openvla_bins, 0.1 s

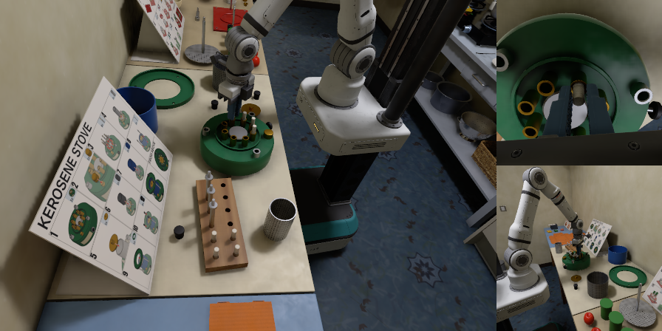R -45 -158 964, -13 67 73, 58 -55 60, 14. Base. Camera 722, 13 -67 -73

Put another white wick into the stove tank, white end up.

128 128 128 128 128 128 52 128 128 128
